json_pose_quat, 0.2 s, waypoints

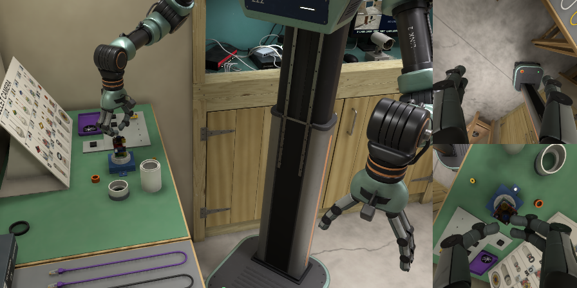R 345 -406 961, 3 0 -100, 100 3 3, 15, tips 0 -17 130, 12 16 130, -12 15 130. L 489 382 1089, 0 0 -100, 0 -100 0, 126, tips 0 75 145, 12 -74 147, -12 -74 147. Base. Camera 1096 472 1627, -70 -48 -53, -58 82 3
{"right": {"position": [0.345, -0.406, 0.961], "rotation": [0.010, 0.697, 0.717, 0.013], "gripper": 0.015, "thumb": [0.000, -0.017, 0.130], "index": [0.012, 0.016, 0.130], "middle": [-0.012, 0.015, 0.130]}, "left": {"position": [0.489, 0.382, 1.089], "rotation": [0.000, 1.000, 0.000, -0.001], "gripper": 0.126, "thumb": [0.000, 0.075, 0.145], "index": [0.012, -0.074, 0.147], "middle": [-0.012, -0.074, 0.147]}, "base": [0.000, 0.000, 0.000]}

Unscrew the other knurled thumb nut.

{"right": {"position": [0.344, -0.388, 0.956], "middle": [-0.012, 0.015, 0.131]}, "left": {"rotation": [0.000, 1.000, 0.000, 0.000]}}
